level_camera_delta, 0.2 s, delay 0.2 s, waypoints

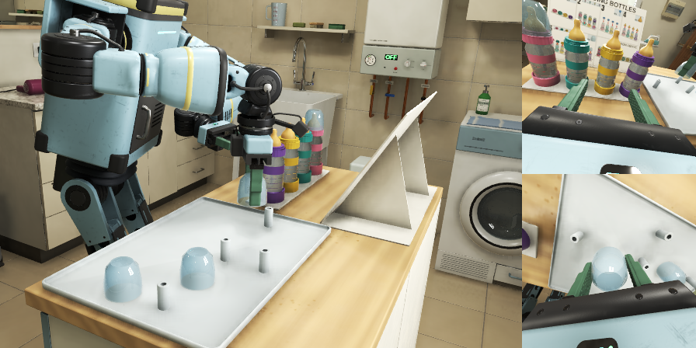R -2 314 852, -1 100 -1, 16 -1 -99, 57. L -27 313 1218, 84 17 -52, -53 1 -85, 74. Base. Camera 416, 1 31 95, 100 -5 0

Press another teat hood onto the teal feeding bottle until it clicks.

R519421554500500499490 L500500500499499501500 B500500500
